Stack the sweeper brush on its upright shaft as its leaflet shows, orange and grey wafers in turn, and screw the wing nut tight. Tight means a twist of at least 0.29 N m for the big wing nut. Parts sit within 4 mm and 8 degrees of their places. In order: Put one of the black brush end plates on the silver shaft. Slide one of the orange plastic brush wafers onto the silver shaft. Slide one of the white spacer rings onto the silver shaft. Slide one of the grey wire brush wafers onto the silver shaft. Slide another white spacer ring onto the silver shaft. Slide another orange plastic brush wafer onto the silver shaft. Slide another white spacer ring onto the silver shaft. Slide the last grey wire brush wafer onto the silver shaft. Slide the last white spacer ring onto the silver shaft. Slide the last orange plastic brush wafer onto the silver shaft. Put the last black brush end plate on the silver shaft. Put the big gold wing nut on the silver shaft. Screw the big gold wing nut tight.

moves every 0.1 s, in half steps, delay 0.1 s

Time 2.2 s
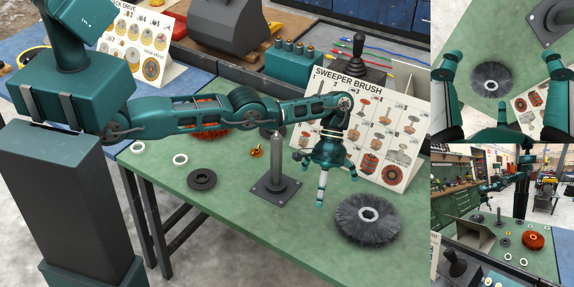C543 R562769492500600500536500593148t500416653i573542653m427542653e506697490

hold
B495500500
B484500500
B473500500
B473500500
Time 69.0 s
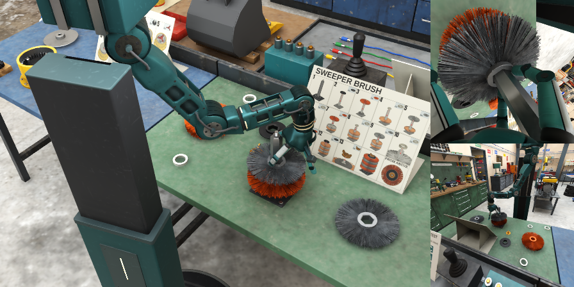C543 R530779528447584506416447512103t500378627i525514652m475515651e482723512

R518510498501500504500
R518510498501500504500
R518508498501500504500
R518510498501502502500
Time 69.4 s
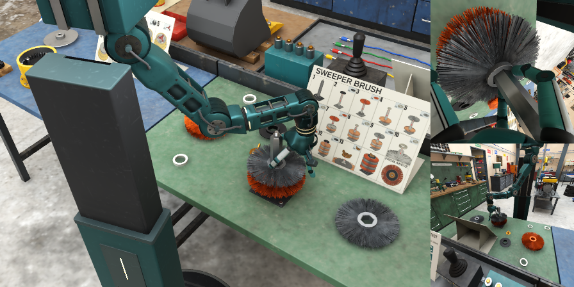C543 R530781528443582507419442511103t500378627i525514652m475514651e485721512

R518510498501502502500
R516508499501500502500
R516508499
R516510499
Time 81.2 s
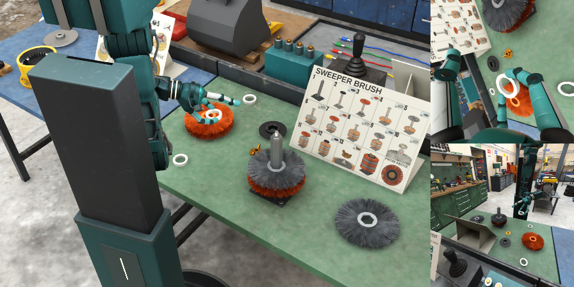C543 R486754558563577509423561521089t500412652i513508653m453527653e441734492

R601438430499558496500
R602444426499558496500
R600454422501556496500
R596476421499554496500
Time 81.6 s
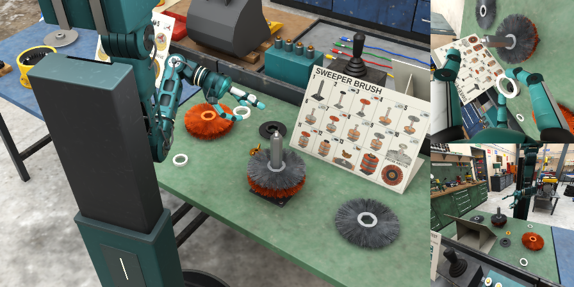C543 R507742542562577482439561550089t500412652i513508653m453527653e440735504

R589496421499550496500
R569508436499538496500
R545514457497524499500
R523510480
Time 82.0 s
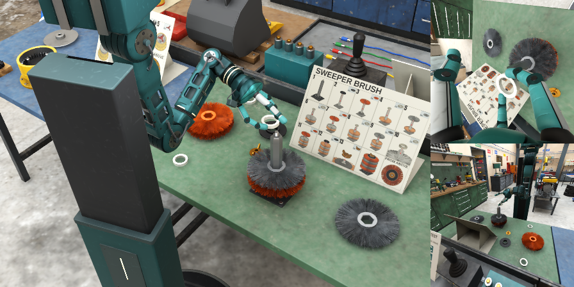C543 R524740526552576462460561568089t500412652i513508653m453527653e448734513

R506502494499504498500
hold
hold
R503516501
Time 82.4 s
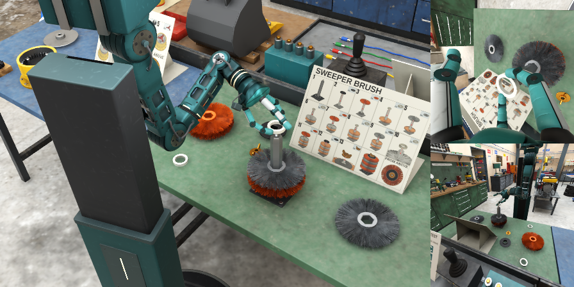C543 R527741523550576459464562570089t500412652i513508653m453527653e450733514

R503534501501500497500
R502538499
R500532500502500499500
R500528500
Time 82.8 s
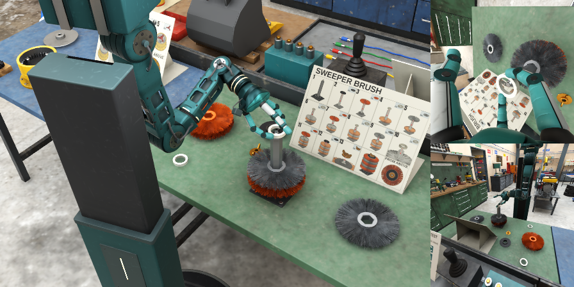C543 R527746523551576459464562570089t500412652i513508653m453527653e449734513

R500526500
R500534500
R500546500
R500560500
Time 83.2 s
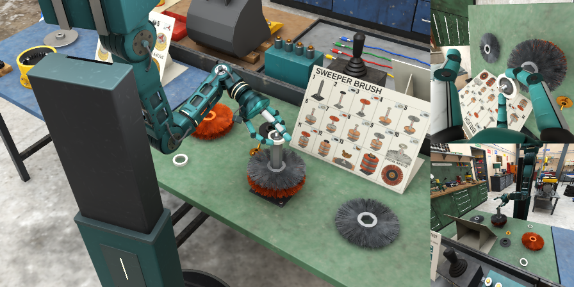C543 R527753523551576460465561570089t500412652i513508653m453527653e448734511

R502570499
R502574499
R501572502
R501562502
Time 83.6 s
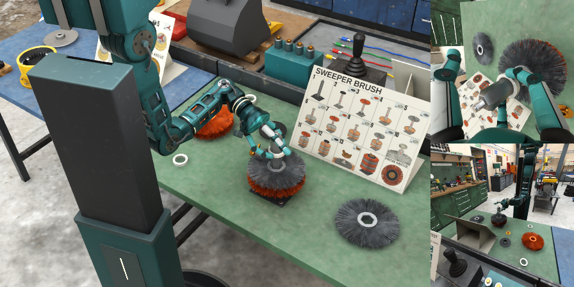C543 R527767523551576460465562570089t500412652i514508653m453527653e447734510

R503548501
R502534499
R500522500
hold
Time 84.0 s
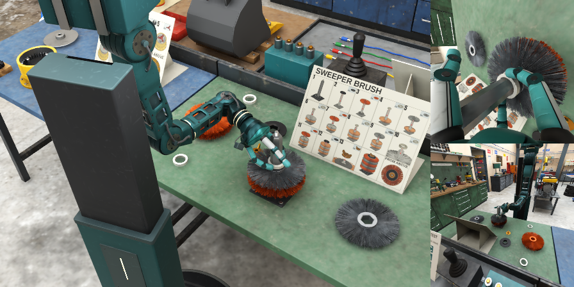C543 R527778523551576460465562570089t500412652i514508653m453527653e447734511

hold
R502500499
hold
Ri506503500m490505500
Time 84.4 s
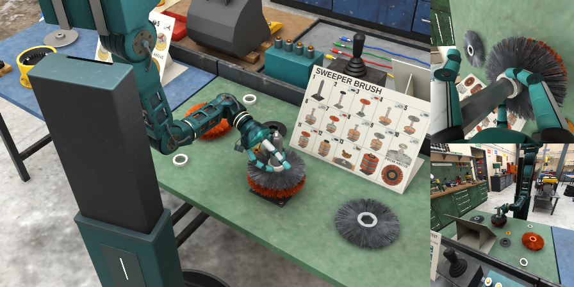C543 R527779523551576460464561570089t500412652i514508653m453527653e448734511

Ri510506500m491505501
Ri509505499m489506500
Ri509505500m492505500
Ri501501500m492504500
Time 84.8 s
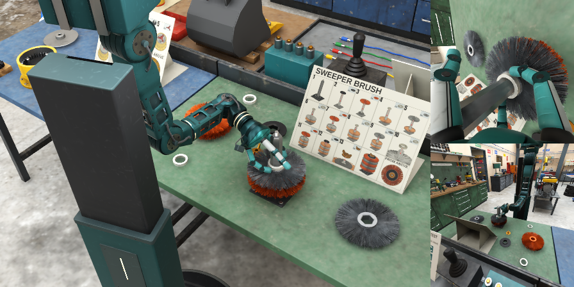C543 R528780523551576460464561571102t500412652i522512653m444533654e448734511

R498500501i498499500m493504500
Rm493504500
Rm493504500
Rm493504499
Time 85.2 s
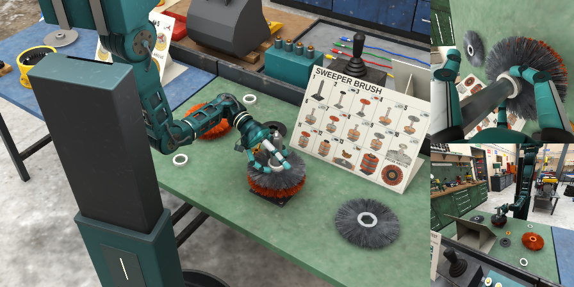C543 R527780523551576460465561571108t500412652i521512653m435538654e448734511

Rt500501500m494504499
hold
hold
R484488508t500508500i515509500m505497500
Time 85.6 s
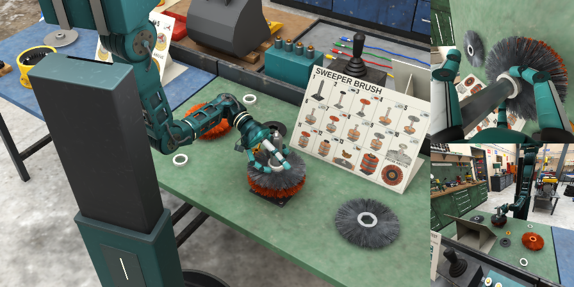C543 R527780523551576460464561571113t500413652i521512652m427542653e448734511

R467476515t500514500m510494500
R455466522t500517500
R446460527500498500500t500517500m509495499
R438462529498490507500t500516500m509495500
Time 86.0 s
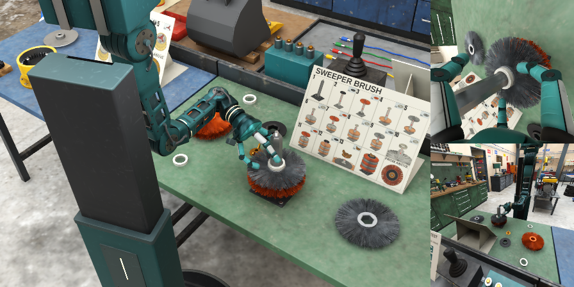C543 R520774527552576460464561570106t500429653i535520653m437536653e445734510

R437472532496482514500t500514500m509495500
R433488539494472521500t500511500m510494500
R431502551492462526500t500509500m509495500
R438512567491454530500t500507500m510494500
